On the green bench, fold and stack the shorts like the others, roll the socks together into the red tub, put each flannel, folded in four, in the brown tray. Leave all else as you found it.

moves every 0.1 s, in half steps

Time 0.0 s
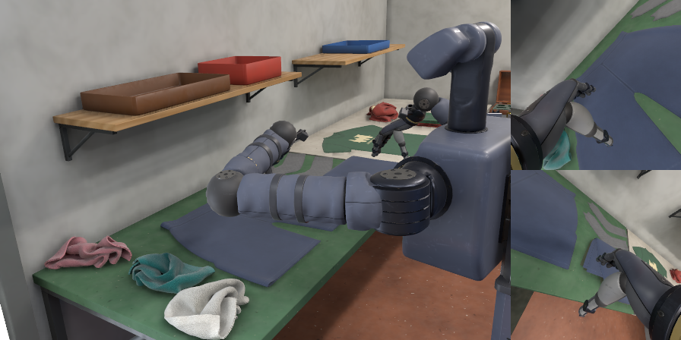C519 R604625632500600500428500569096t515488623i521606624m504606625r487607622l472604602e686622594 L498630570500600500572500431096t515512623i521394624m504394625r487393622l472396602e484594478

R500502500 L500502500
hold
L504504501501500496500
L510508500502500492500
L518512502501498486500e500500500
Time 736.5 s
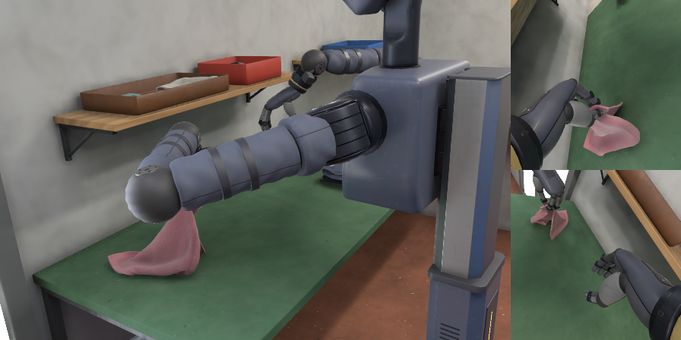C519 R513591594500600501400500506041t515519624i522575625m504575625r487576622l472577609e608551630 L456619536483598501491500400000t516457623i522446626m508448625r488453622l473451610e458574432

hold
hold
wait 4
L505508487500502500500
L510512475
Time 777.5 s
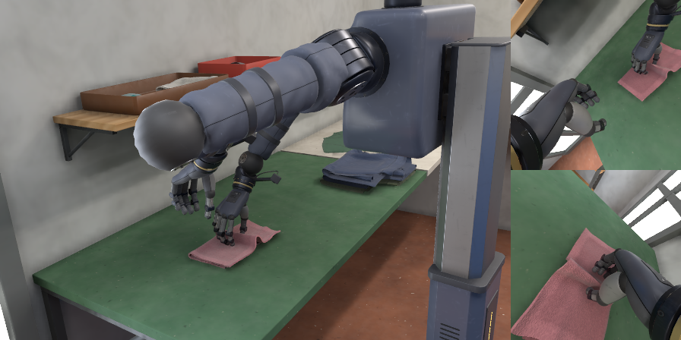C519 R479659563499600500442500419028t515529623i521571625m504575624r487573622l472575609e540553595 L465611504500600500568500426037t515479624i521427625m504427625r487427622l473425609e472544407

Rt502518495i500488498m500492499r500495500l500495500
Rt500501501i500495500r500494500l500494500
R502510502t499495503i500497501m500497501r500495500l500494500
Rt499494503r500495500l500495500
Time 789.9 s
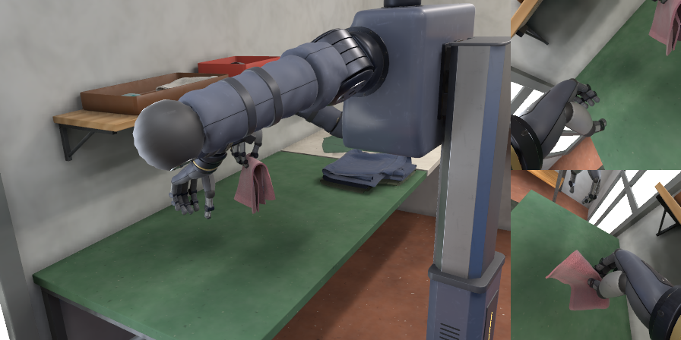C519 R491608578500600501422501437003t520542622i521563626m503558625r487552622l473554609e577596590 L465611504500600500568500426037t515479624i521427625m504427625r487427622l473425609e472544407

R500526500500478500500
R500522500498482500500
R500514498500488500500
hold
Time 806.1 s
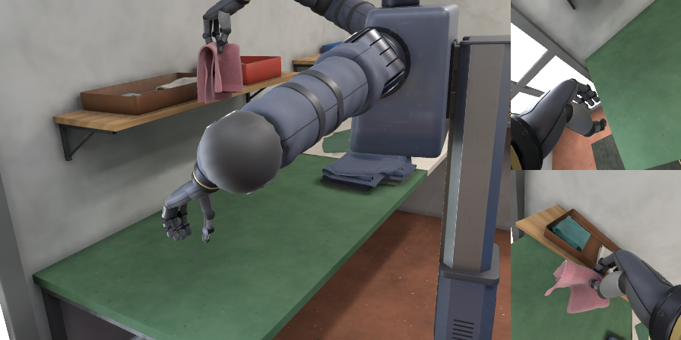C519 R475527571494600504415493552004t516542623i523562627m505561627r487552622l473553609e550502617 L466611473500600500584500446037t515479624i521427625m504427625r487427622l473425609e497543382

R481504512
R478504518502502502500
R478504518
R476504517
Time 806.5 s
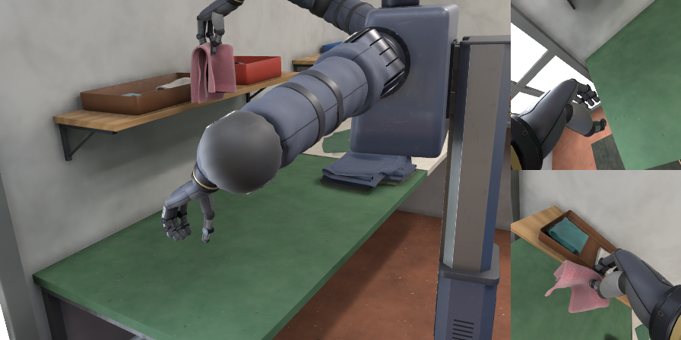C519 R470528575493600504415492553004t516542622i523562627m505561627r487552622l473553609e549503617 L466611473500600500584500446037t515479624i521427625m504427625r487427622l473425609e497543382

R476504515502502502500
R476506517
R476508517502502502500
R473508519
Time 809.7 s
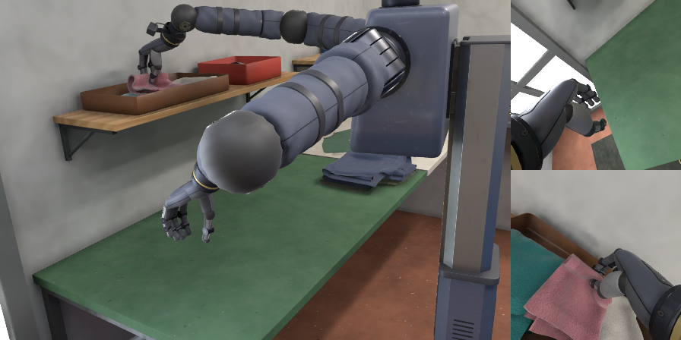C519 R420550608482598512419478554004t516543622i523563627m505562627r488552622l473553609e528519605 L466611473500600500584500446037t515479624i521427625m504427625r487427622l473425609e497543382

R481514512502500502500
R488508508
Rt506537477i497470486
hold
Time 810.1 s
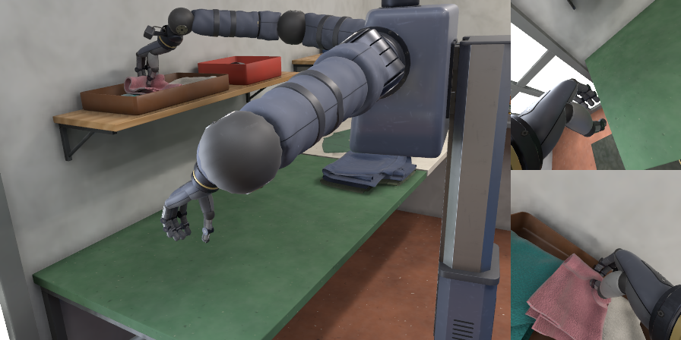C519 R417551610481597512419478554004t515543622i522563627m502562627r488551622l473553609e526520603 L466611473500600500584500446037t515479624i521427625m504427625r487427622l473425609e497543382

hold
hold
R500508500500500498500
R500514498498500498500
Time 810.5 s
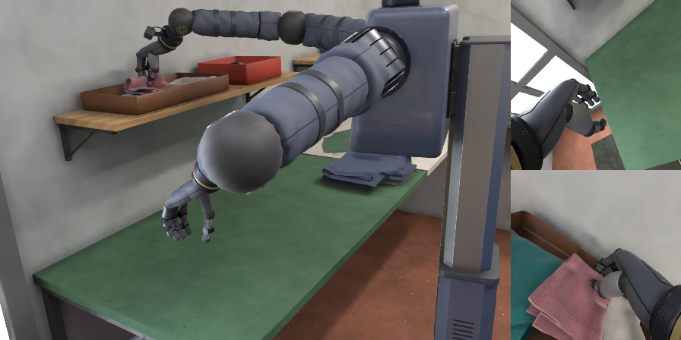C519 R417552610482598512419478554004t514543622i521563627m502562627r488551622l473553609e526520603 L466611473500600500584500446037t515479624i521427625m504427625r487427622l473425609e497543382

R502518498497500495500
R504518499497500495500
R502518498
R502518498498500498500
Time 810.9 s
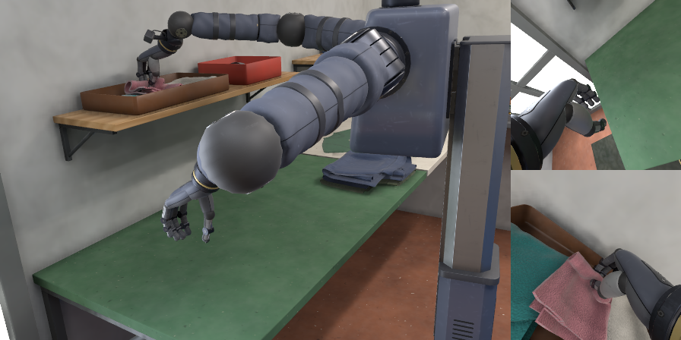C519 R418555609484598511418481554004t514543622i521563627m502561627r488551622l473553609e526521603 L466611473500600500584500446037t515479624i521427625m504427625r487427622l473425609e497543382

R502512500498500498500
hold
hold
R500508500498500498500t506534480i499472488m503483492l500501500
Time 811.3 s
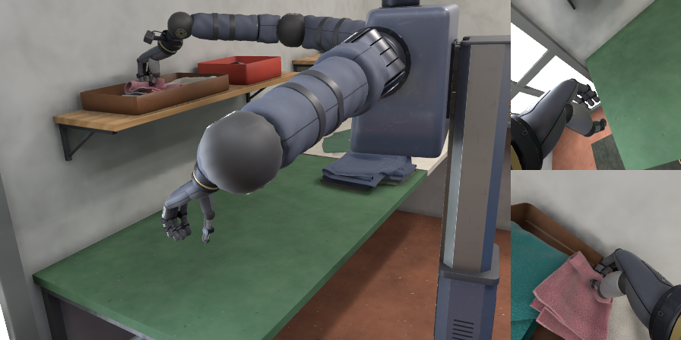C519 R418556609485598510418482554004t514543622i521563627m502561627r488551622l473553609e526521602 L466611473500600500584500446037t515479624i521427625m504427625r487427622l473425609e497543382

Rt504518492i499482493m502489495r499504500l500504500
Rt501496501i500495498m501498498r500508500l500507500
R500504502t500491502i500497498m500499498r500509500
R499500504t500483502i501504498m501505498r500514500l500509500
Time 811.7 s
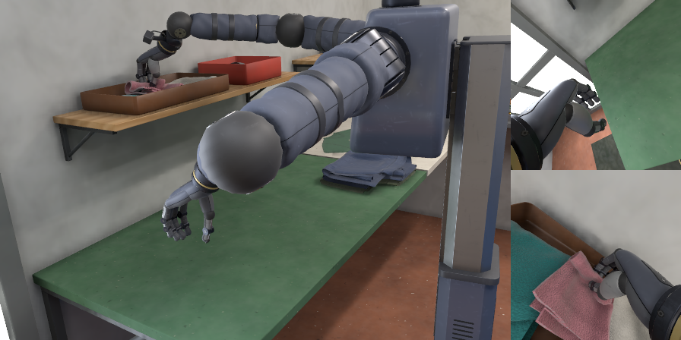C519 R418556609486599509418483554010t515537624i521563626m503562626r488559622l473560609e525522602 L466611473500600500584500446037t515479624i521427625m504427625r487427622l473425609e497543382

R499498504t500488501i500499498m501501498r500505500l500506500
R500496502t500482500i500509499m501510499r500510500l500511500
R500496502t500484500i500507500m500507500l500509500
R500494502t500486500i500506501l500508500
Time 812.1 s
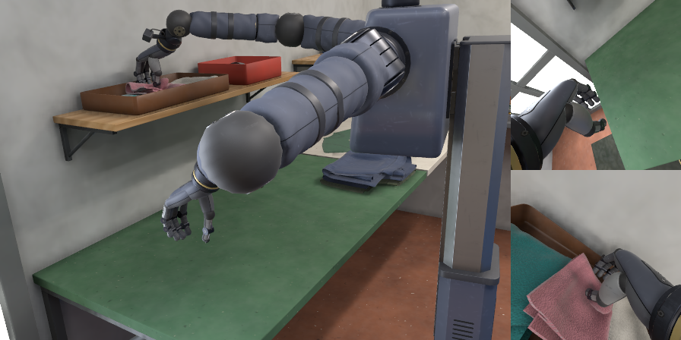C519 R418555610486599509418483554036t515519624i521571625m504571625r488570622l473571609e525521601 L466611473500600500584500446037t515479624i521427625m504427625r487427622l473425609e497543382

R500494500t500491500m500501501
R500486500t499500500i500501500r500498500l500499500
R500478500t500513499i500497499m500498500r500496500l500496500
R502470498t501525496i500492498m500496498
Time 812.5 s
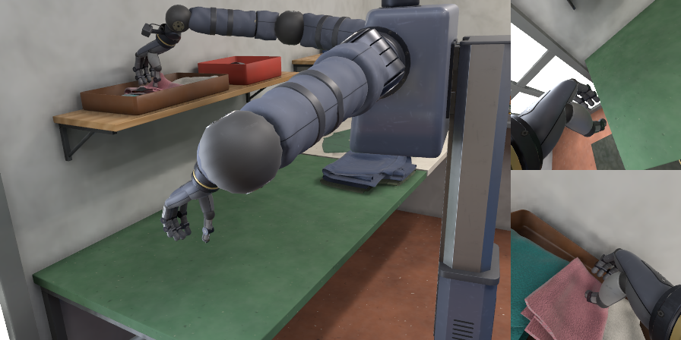C519 R417551610486599509418483554033t515522624i521570625m504570625r488568622l473571609e525520601 L466611473500600500584500446037t515479624i521427625m504427625r487427622l473425609e497543382

R505468497t500502500i500501500m500499499r500501500l500501500
R510464494t500496501i500503501m500502500r500504500l500504500
R512466490
R510478494
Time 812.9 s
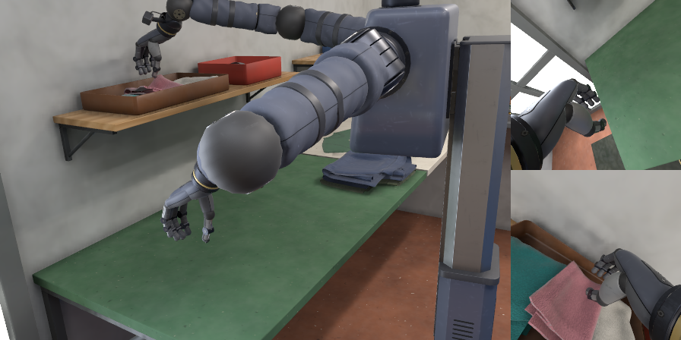C519 R419543608486599509418483554033t515523624i521571625m504571625r488572622l472574609e525516601 L466611473500600500584500446037t515479624i521427625m504427625r487427622l473425609e497543382

hold
hold
hold
R519496490t500498500i500501500m500501500r500501500l500501500 Lt500502500i500499500m500499500r500498500l500498500
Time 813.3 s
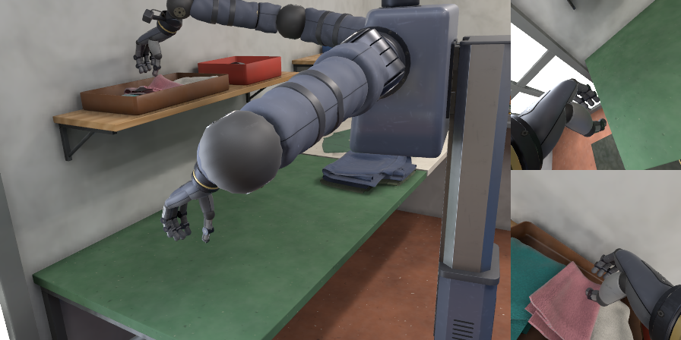C519 R420543608486599509418483554034t515523624i521571625m504571625r488572622l472574609e526516601 L466611473500600500584500446037t515479624i521427625m504427625r487427622l473425609e497543382

R535488481498498500500t500497500i500503500m500503500r500503500l500503500e527480527 Lt500503500i500498500m500497500r500497500l500497500
R546482477498496498500
R546482477498496498500t500496500i500504500m500504500r500504500l500504500 Lt500503500i500497500m500497500r500497500l500497500
R546486476498496498500 Lm500498500
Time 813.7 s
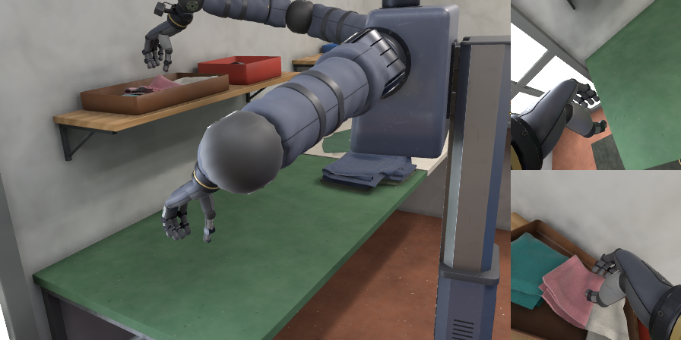C519 R429539603487599508416484552041t515519624i521575625m504575625r488576622l472578610e532513607 L466611473500600500584500446044t515482624i521424625m504424625r487423622l473421609e497543382

R546490476498496498500t500496500i500504500m500504500r500504500l500504500 Lt500503500i500497500m500497500r500497500l500497500
R547490474498496498500
R551490473498496498500t500496500i500504500m500504500r500504500l500504500 Lt500504500i500496500m500496500r500496500l500497500
R554494469498496498500t500496500i500503500r500503500
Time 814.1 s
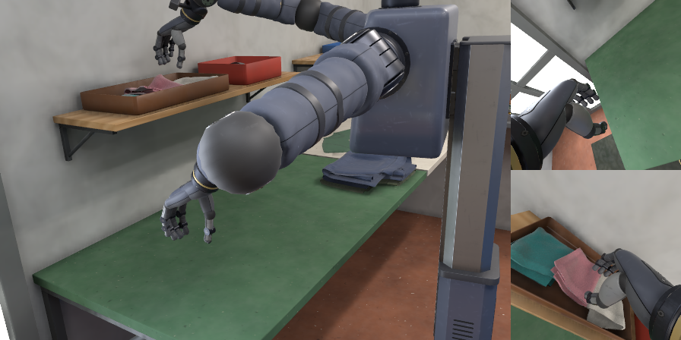C519 R440536597487599507415485550049t515515624i521579625m504579625r488580622l472582610e539512613 L466611473500600500584500446050t515486624i521421625m504420625r487420622l473418609e497543382

R556500469498494498500t500496500i500503500m500503500r500503500l500503500e532486522 Lt500504500i500496500m500497500r500497500l500497500
R560504468497494495500t500495500i500504500m500504500r500504500l500504500 Lt500504500i500496500m500497500r500496500l500496500
R563506467497494493500 Lm500497500
R566508463497494493500t500495500i500506500m500506500r500506500l500505499 Lt501505500i500495500m500495500r500495500
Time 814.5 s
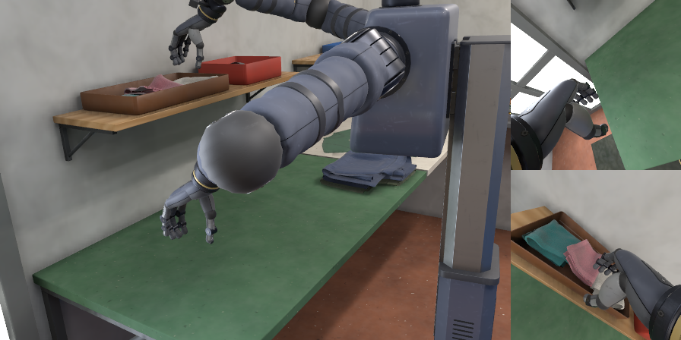C519 R453537590490599506412488546058t515510624i521583625m504583625r488584622l472586610e546511618 L466611473500600500584500446058t514490624i521416625m504416625r487415622l473413609e497543382

R568512462497492493500i500503500m500503500r500503500l500503500 Lt501503500i500497500m500497500r500497500l500498500
R568514460495492493500t500494500i500506500m500506500r500506500l500505499e533494518 Lt500507500i500494500m500494500r500494500l500495499
R568518460495492493500t500497500i500503500m500503500r500503500l501500500 Lt500503500i500498500m500497500r500498500l500496499
R565520465497494493500t500493500i500507500m500507500r500507500l500505498 Lt500507500i500493500m500493500r500493500l500494498
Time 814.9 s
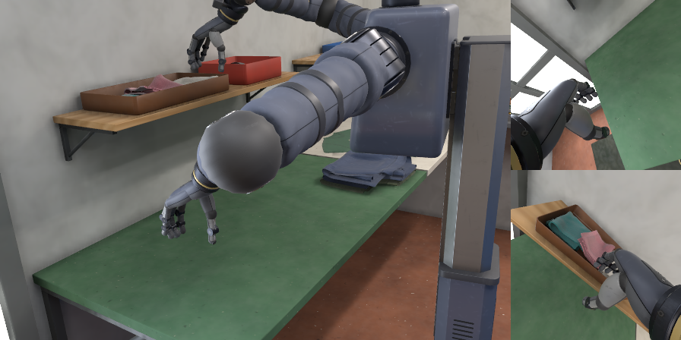C519 R468540582494600503409493542069t515505624i521589626m504589625r487590622l473590609e553511622 L466611473500600500584500446069t515495624i521411625m504411625r487411622l473409609e497543382

R561522466497494495500t500497500i500503500m500503500r500503500l500503499 Lt500503500i500497500m500497500r500497500l500497499
R558532470497494495500t500492500i500508500m500508500r500508500l500508497 Lt500508500i500492500m500492500r500492500l500493497
R555544473497494493500t500497500i500503500m500503500r500503500l500503499 Lt500503500i500498500m500497500r500498500l500498499
R553554475497494493500t501492500i500508500m500508500r500508499l500506497 Lt500508500i500493500m500492500r500492500l499494497
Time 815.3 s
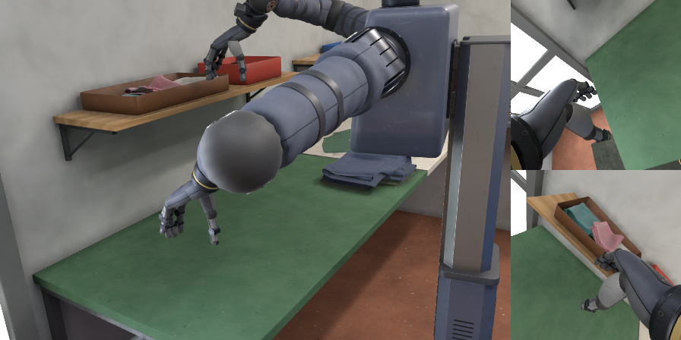C519 R480547576497600501407497538083t514498624i521596626m504596625r487596622l472597606e558514625 L466611473500600500584500446082t515502624i521405625m504404625r487404622l473404607e497543382

R548560476499494496500t501497500i500503500m500503500r500503499l500503499e520510511 Lt500503500i500497500m500497500r500497500l499497499
R544566479499494496500t500492499i500507499m500508500r500508500l500506497 Lt500508499i500492499m500492500r500491500l499493497
R537566480t500496500i500503500m500504500r500504500l500504498 Lt500503500i500497500m500496500r500497500
R531564482498496498500t500494499i500506499m500507500r500506500l500505497 Lt500506499i500494499m500493500r500494500l500495497
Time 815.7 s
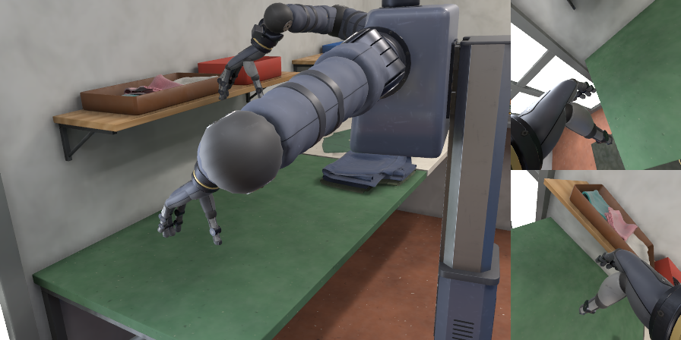C519 R489560571499600501406499535096t515490624i521604625m504603625r487604622l472602604e561518628 L466611473500600500584500446096t515509624i521397625m504397626r487397622l472399604e497543382

R526560485498496498500m500504500
R521560488
R519558488l499502499
R517556489
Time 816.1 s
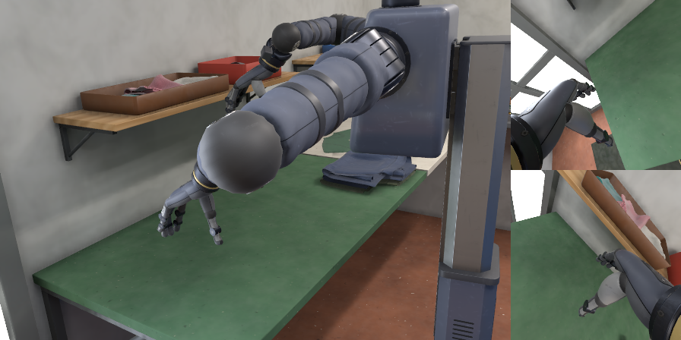C519 R494573568500600500406500533096t515488623i521606624m504606625r487606621l472603603e561524629 L466611473500600500584500446096t515512623i521394624m504393626r487393622l473398604e497543382

R515554489500498500500
R512554492e502516502
R512554492
R510552494
